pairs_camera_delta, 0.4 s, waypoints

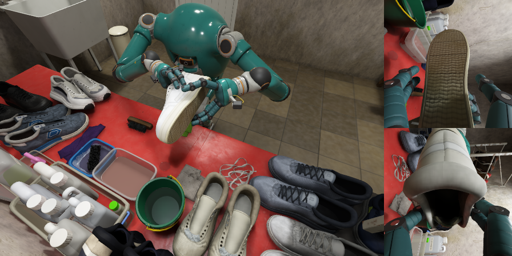R -38 -112 565, 53 66 -53, -1 -63 -78, 59, tips 0 -41 145, 12 37 146, -12 35 147. L -3 -68 529, -92 38 -12, -19 -68 -71, 108, tips 0 62 146, 12 -63 147, -12 -62 147. Camera 611, -2 -62 -78

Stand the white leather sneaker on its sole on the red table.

R: position x=-9 y=-3 z=+10 rotation rx=+2.5 ry=-14.4 rz=+0.4 grip=-15 thumb thumb_x=+0 thumb_y=+28 thumb_z=-7 index index_x=+0 index_y=-22 index_z=-5 middle middle_x=+0 middle_y=-21 middle_z=-5 | L: position x=+58 y=-24 z=-16 rotation rx=+0.1 ry=-0.4 rz=+0.3 grip=+8 thumb thumb_x=+0 thumb_y=+5 thumb_z=+0 index index_x=+0 index_y=-3 index_z=+0 middle middle_x=+0 middle_y=-3 middle_z=+0
